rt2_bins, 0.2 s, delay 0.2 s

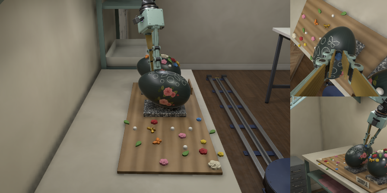R 962 145 1074, -12 43 -89, 41 -79 -44, 20. Base. Camera 965 1257 1446, 4 -90 -43, -100 -4 -1

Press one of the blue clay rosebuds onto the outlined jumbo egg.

0 129 125 133 128 128 128 235 128 128 128
